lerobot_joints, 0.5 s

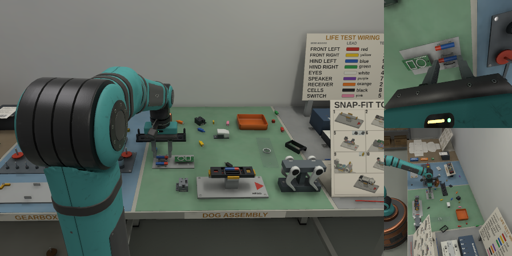R joints -10 -3 117 0 67 -7, 588 97 34, 0 0 -100, -29 96 0, 43. Camera -208 -238 616, 84 24 -48, 27 -96 0
{"j1.pos": -10.4, "j2.pos": -3.1, "j3.pos": 116.5, "j4.pos": 0.0, "j5.pos": 66.6, "j6.pos": -6.7, "grip.pos": 39}

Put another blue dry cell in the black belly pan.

{"j1.pos": -3.4, "j2.pos": -7.8, "j3.pos": 112.7, "j4.pos": 0.0, "j5.pos": 75.2, "j6.pos": -13.7, "grip.pos": 34}
